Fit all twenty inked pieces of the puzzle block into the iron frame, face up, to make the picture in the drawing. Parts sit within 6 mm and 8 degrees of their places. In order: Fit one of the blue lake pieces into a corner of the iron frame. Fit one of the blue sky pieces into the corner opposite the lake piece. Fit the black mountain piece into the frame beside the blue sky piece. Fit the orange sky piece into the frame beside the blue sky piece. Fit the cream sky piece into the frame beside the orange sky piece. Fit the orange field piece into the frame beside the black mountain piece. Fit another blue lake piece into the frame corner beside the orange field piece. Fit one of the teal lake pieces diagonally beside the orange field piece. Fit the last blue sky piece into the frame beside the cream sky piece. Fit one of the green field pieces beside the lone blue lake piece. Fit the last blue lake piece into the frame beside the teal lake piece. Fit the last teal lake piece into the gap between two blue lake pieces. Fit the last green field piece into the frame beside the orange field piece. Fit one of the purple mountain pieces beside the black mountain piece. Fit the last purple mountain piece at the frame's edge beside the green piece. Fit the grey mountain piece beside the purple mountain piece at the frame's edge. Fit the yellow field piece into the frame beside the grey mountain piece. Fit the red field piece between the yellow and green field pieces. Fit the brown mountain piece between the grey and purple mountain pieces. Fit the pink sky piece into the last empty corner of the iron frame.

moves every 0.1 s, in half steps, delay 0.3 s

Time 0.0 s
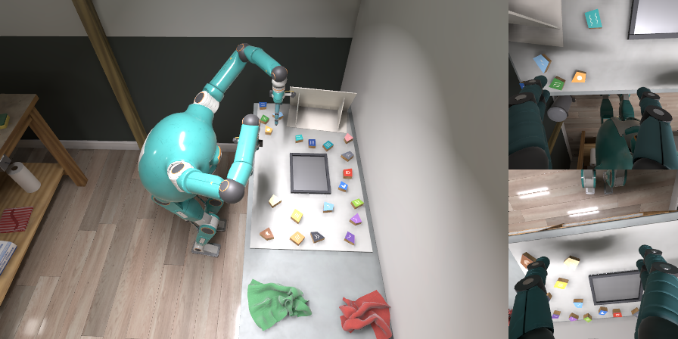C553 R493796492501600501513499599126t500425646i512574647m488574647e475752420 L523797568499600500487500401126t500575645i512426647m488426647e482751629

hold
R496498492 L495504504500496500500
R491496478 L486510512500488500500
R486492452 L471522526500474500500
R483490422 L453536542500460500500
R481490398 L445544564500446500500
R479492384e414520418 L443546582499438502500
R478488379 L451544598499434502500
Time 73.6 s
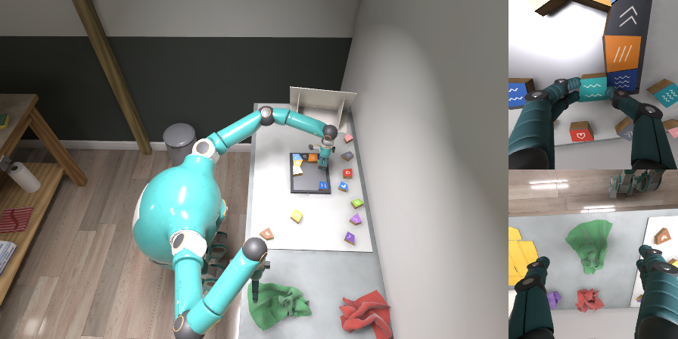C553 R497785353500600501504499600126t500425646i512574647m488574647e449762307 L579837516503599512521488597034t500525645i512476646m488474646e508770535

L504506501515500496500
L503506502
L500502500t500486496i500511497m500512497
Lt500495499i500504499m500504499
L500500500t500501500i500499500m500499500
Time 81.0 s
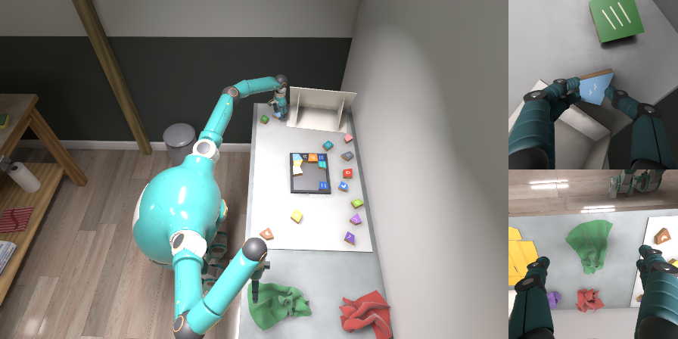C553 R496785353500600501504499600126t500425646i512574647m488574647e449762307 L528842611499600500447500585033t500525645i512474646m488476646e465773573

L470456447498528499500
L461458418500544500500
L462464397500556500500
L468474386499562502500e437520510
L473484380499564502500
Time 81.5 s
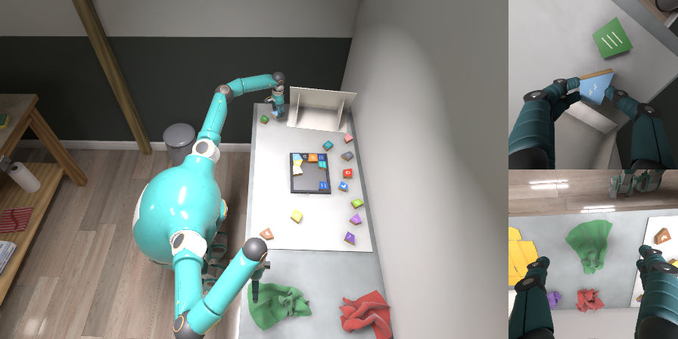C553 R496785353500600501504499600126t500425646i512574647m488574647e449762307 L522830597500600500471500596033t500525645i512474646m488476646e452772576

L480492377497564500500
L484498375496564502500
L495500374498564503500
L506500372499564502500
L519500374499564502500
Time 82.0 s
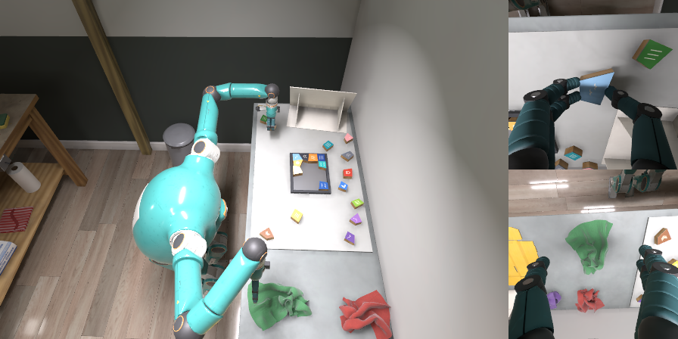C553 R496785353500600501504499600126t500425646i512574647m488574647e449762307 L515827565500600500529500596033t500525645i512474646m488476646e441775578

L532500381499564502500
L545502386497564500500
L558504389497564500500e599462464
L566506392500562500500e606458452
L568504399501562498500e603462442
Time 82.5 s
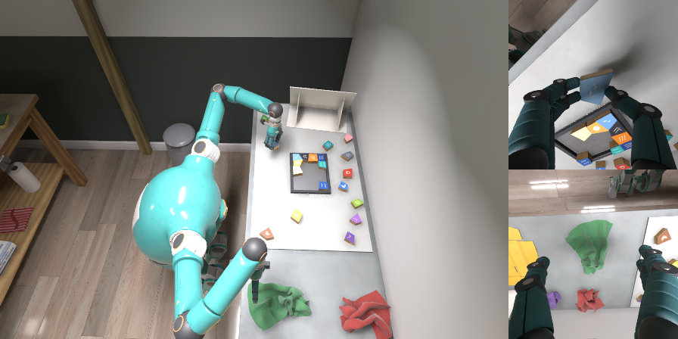C553 R496785353500600500504500600126t500425646i512574647m488574647e449762307 L522827532499600500579501561033t500525645i512474646m488476646e457769574

L569512402498562499500e600476437
L568516409498558499500e592486434
L562518421498552499500e580496437
L550516437498542499500e560498447
L533514460500528500500e538504466
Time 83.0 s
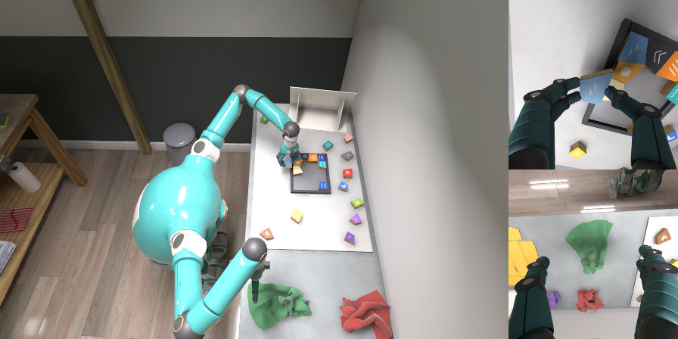C553 R497785353500600500504500600126t500425646i512574647m488574647e449762307 L540830505499600501600501508033t500525645i512474646m488476646e485760557

L521508478501516498500e523504480
L509504492498508499500
L502500497498502499500
hold
hold
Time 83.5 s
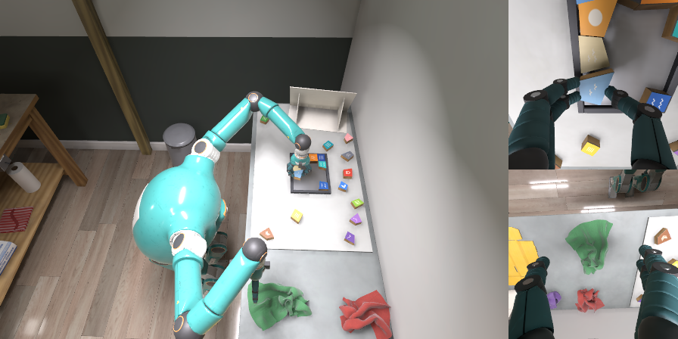C553 R497785353500600501504499600126t500425646i512574647m488574647e449762307 L547833497499600500599501488033t500525645i512474646m488476646e495761548

hold
L500508500
L502518501502500501500
L506522499506500515500
L510518497510500530500
L512514494512500537500
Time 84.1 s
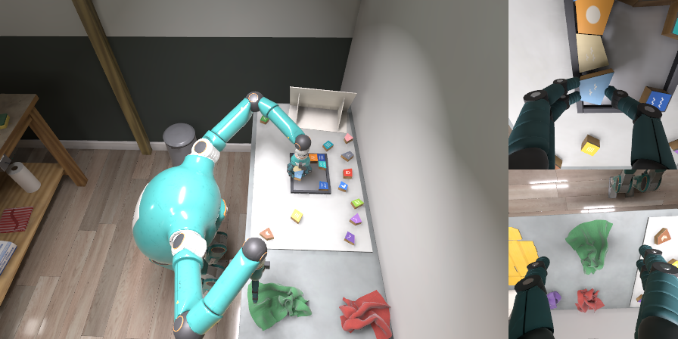C553 R496785353500600501504499600126t500425646i512574647m488574647e449762307 L547835497499600501599501489033t500525645i512474646m488476646e496762548

L511510496514500535500
L506506499509500524500
L500506503505500514500
L498504503
L499504502t500486495i500512496m500511497
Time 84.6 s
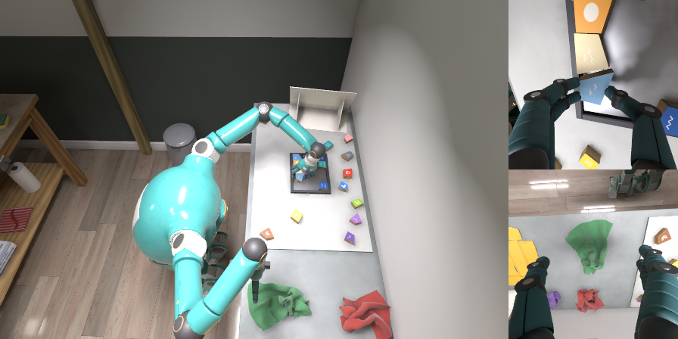C553 R497785353500600501504499600126t500425646i512574647m488574647e449762307 L549838496471595511595530490033t500525645i512474646m488476646e507766534

Lt500495499i500504499m500504499
Lt500501500i500499500m500499500
Lt500502500i500498500m500498500
Lt500503500i500497500m500497500
Lt500503500i500496500m500496500
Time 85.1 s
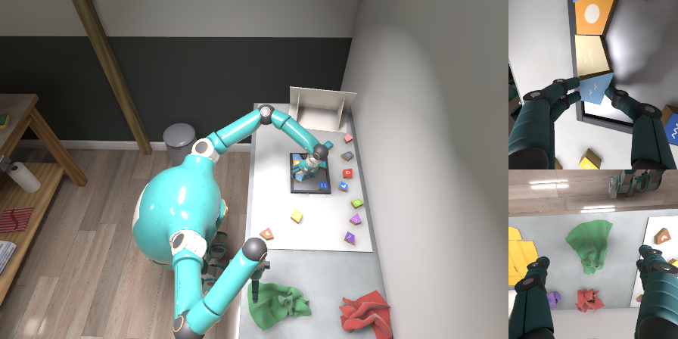C553 R497785353500600501504499600126t500425646i512574647m488574647e449762307 L548839497469594512594532491036t500527645i512473647m488475646e508767533

hold
Lt500503500i500499500
hold
L495500504m500499500
L489498504
L489498504
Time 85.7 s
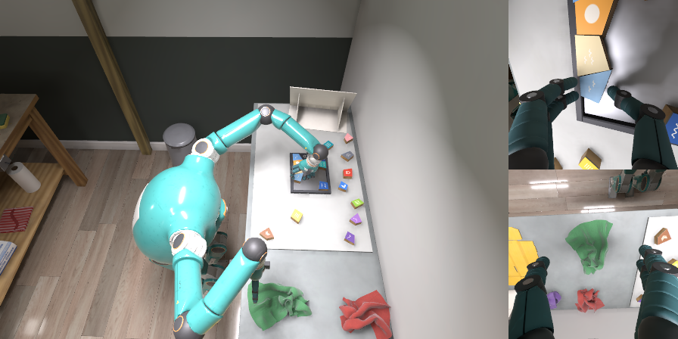C553 R496785353500600501504499600126t500425646i512574647m488574647e449762307 L548839497469594512594532491043t500530645i512469647m488471646e508767533

L490498503
L494500501
L497500500
L501494498
L504490498
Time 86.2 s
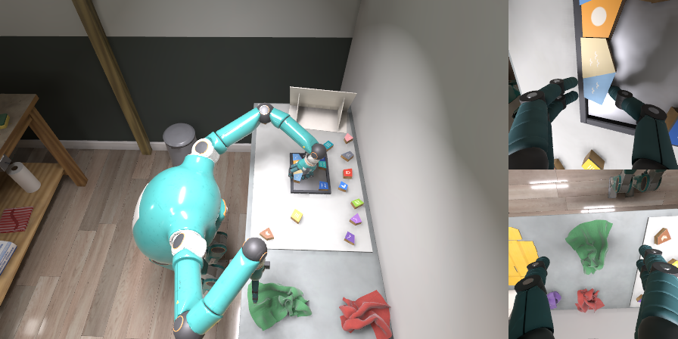C553 R496785353500600501504499600126t500425646i512574647m488574647e449762307 L546839498469594512594532491045t500531645i512470647m488470646e507766535

L504492498
hold
hold
hold
L500478500
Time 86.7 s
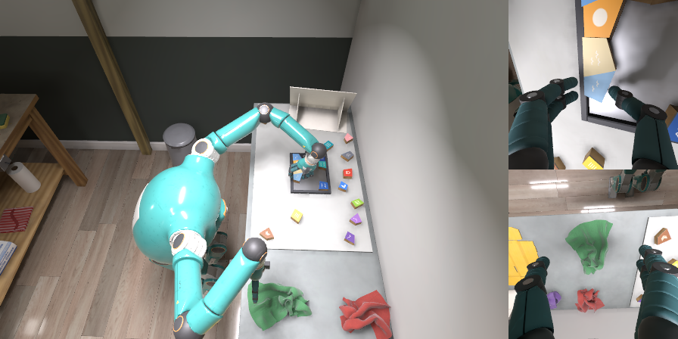C553 R496785353500600501504499600126t500425646i512574647m488574647e449762307 L547837497469594512594532491045t500532645i512470647m488470646e507766535

L498460506
L488462533497502490500e465472536
L474478565493506482500t500504500i500496500m500495500
L462486594490508480500i500495500
L456490609490510480500t500504500
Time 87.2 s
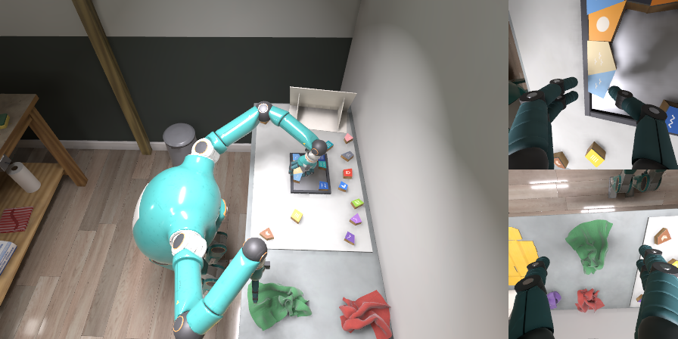C553 R497785352500600501504499600126t500425646i512574647m488574647e449762307 L545831502474596511596527489045t500532645i512470647m488470646e503762538

L452492614491510478500
L452494614490510480500
L452496617492512481500
L454498615492512484500
L455500614494510491500
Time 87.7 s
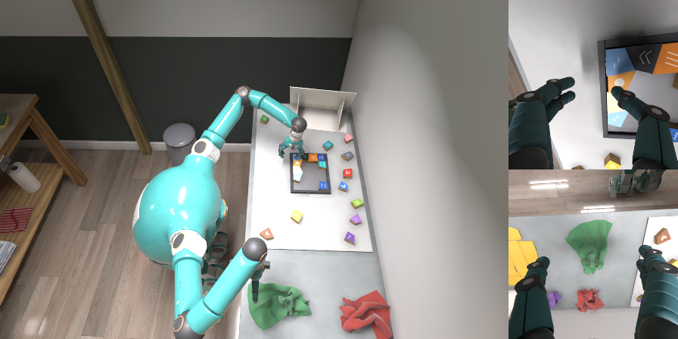C553 R497785353500600501504499600126t500425646i512574647m488574647e449762307 L535828529492600503597509480053t500536645i512465647m488465646e476764565

L455502614498510499500
L455502614502510501500
L455502614502510501500e436526515
L455504614500510500500e446522509
L456506612500512500500e455518506
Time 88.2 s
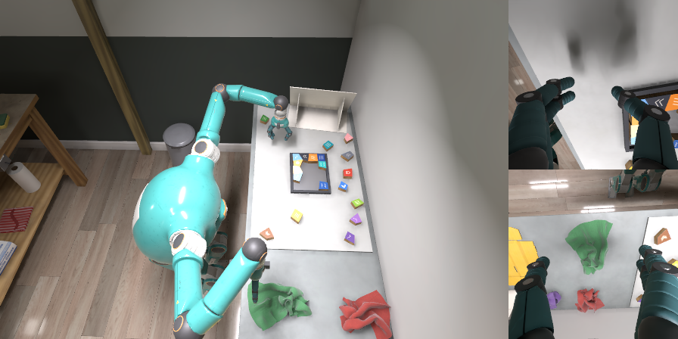C553 R497785353500600501504499600126t500425646i512574647m488574647e449762307 L522829563500600499595500468054t500536645i512465647m488465646e450771576

L454512611502512501500
L458516606503510500500
L464518591503508500500
L470518573502508501500
L481514548
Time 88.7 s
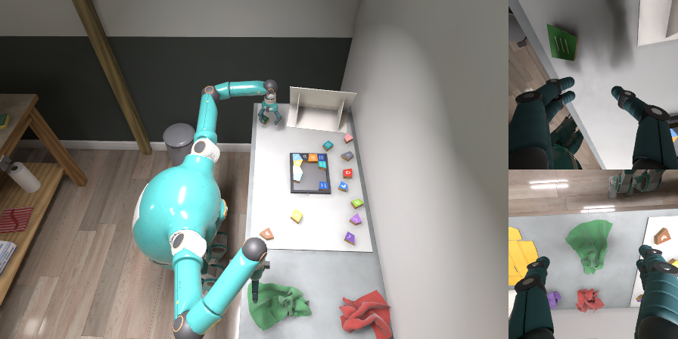C553 R496785353500600501504499600126t500425646i512574647m488574647e448762307 L511831593500600499591500459054t500536645i512465647m488465646e438776578

L490510527
L496504512
L498502503
L500500500500502500500
hold
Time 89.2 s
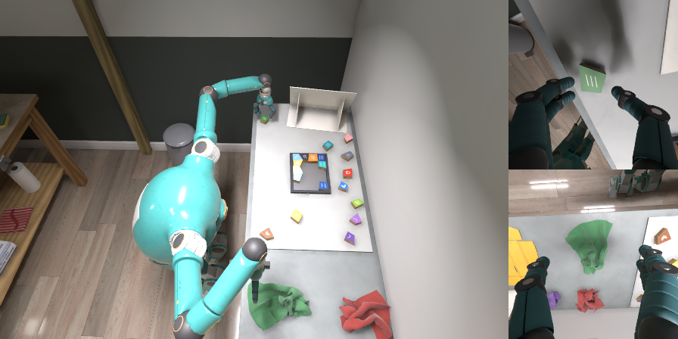C553 R496785353500600501504499600126t500425646i512574647m488574647e448762307 L507834603499600499590500457054t500536645i512465647m488465646e437776578

hold
L501512498
L500526500
L500530500e497508500
L500526500t500496500i500504500m500504500
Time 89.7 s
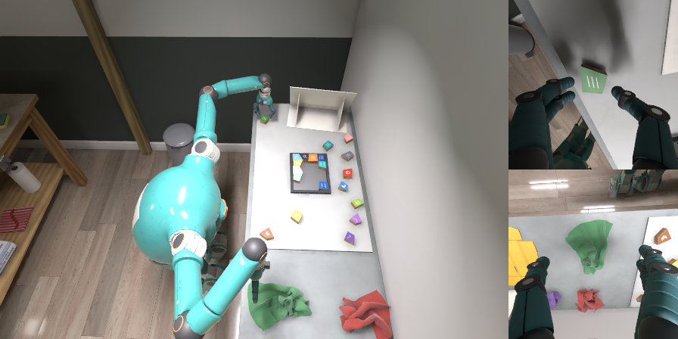C553 R496785353500600501504499600126t500425646i512574647m488574647e448762307 L507835603499600499590500456054t500536645i512465647m488465646e437776578

L500520500t500489500i500512500m500511500
L500514500t500495500i500504500m500504500
Li500502500m500502500
Li500501500m500505500
Li500501500m500505500
